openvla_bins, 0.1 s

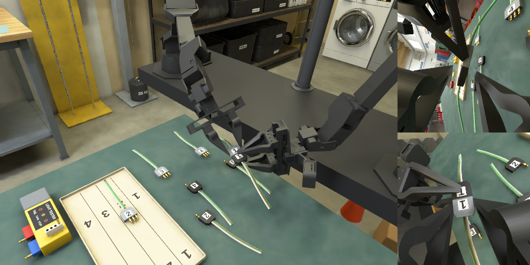R 84 38 653, 48 88 2, -87 48 -14, 32. L 106 60 635, -97 24 5, 21 74 64, 36. Camera 518, 2 -81 -59

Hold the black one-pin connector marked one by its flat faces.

128 128 128 128 128 128 84 128 128 128 128 128 128 140
